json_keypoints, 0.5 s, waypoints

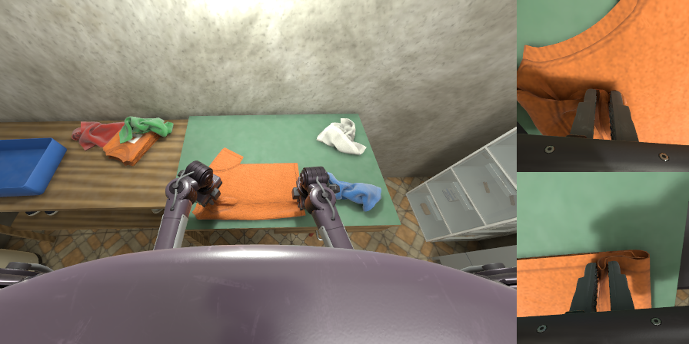R 391 -164 24, 0 0 -100, -100 -3 0, 11. L 405 181 20, -1 0 -100, 87 -49 -1, 14. Base. Head 0 60. Camera 120 0 741, 50 0 -87, 0 -100 0
{"right": {"points": [391.2, -164.7, 143.9, 406.8, -164.0, 23.9, 375.6, -164.9, 23.9]}, "left": {"points": [406.1, 180.8, 140.1, 420.0, 173.0, 20.0, 390.9, 189.4, 20.2]}, "base": [0.0, 0.0, 0.000], "head": [0.001, 1.048]}

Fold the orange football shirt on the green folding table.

{"right": {"points": [405.3, -163.6, 143.8, 429.7, -162.9, 23.8, 381.7, -163.9, 23.7]}, "left": {"points": [414.3, 176.0, 139.3, 441.1, 161.3, 19.1, 386.9, 192.0, 19.5]}, "base": [-0.1, 0.0, 0.000]}
